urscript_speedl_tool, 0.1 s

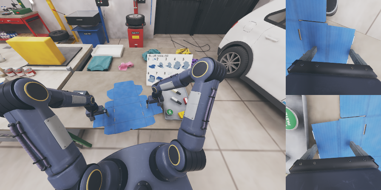R 95 686 439, -4 100 -1, -97 -4 -23, 110. L -334 694 338, 3 100 1, -97 3 -24, 110. Base. Camera 1588, 0 78 63, 100 0 0

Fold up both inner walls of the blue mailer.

speedl(in_tool([0.006, 0.032, -0.106, -0.38, 0.03, 0.01]), a=5) # right
rq_move(0) # right
speedl(in_tool([0.000, 0.000, 0.000, 0.00, 0.00, 0.00]), a=5) # left
rq_move(0) # left
set_base([0.000, 0.000, 0.00])
